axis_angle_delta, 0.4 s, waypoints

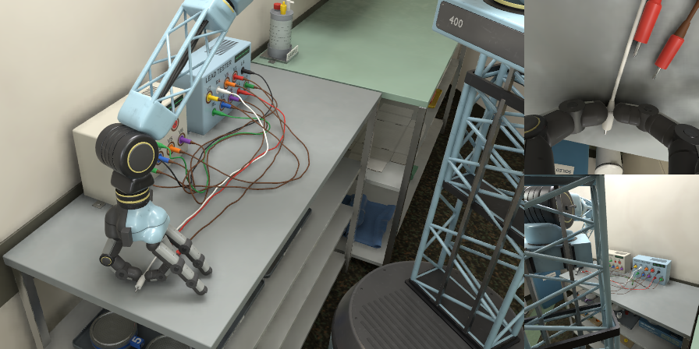R 860 -72 4, 2 14 -99, -83 56 6, 5, tips 0 -16 157, 30 117 163, 0 12 160, -30 119 162. Base. Camera 1048 683 790, -42 -71 -57, -87 48 4

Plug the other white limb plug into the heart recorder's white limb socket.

position: 0.0 0.0 1.7; rotation: 0.80 0.55 -0.22 0.1; gripper: 0.0; thumb: 0.0 0.7 -0.3; index: 0.0 -0.7 0.5; middle: 0.0 -1.0 -0.5; ring: 0.0 -0.8 0.5
base: 0.0 0.0 0.0
